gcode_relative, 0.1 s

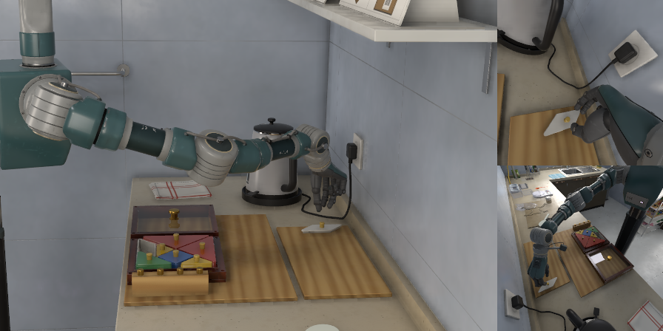R 756 -29 84, 0 0 -100, 82 57 0, 25, tips 15 27 124, 24 67 125, 6 67 125, -10 40 66, -21 39 59. Base. Camera -150 -1790 744, 35 90 -27, 93 -36 2

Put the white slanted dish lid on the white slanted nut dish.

G91 G1 X0.2 Y-0.8 Z-8.4 A0.0 B0.0 C0.0 S25.4
